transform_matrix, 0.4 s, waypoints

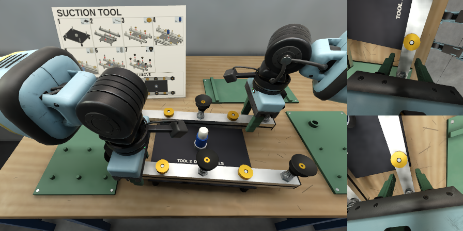R 488 -212 924, 0 0 -100, 100 -7 0, 52. L 348 74 924, 0 0 -100, -100 7 0, 52. Base. Head 0 50. Camera 200 0 1282, 65 0 -76, 0 -100 0
right matrix: 0.070 0.998 0.000 0.488 0.998 -0.070 0.001 -0.212 0.001 0.000 -1.000 0.924; gripper: 0.052
left matrix: -0.070 -0.998 0.003 0.348 -0.998 0.070 -0.005 0.074 0.005 -0.003 -1.000 0.924; gripper: 0.052
base: 0.000 0.000 0.000
head: -0.001 0.869

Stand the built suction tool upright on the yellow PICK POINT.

right matrix: 0.070 0.998 0.001 0.488 0.998 -0.070 0.002 -0.212 0.002 0.000 -1.000 0.924; gripper: 0.013
left matrix: -0.070 -0.998 0.003 0.348 -0.998 0.070 -0.005 0.074 0.005 -0.004 -1.000 0.924; gripper: 0.015
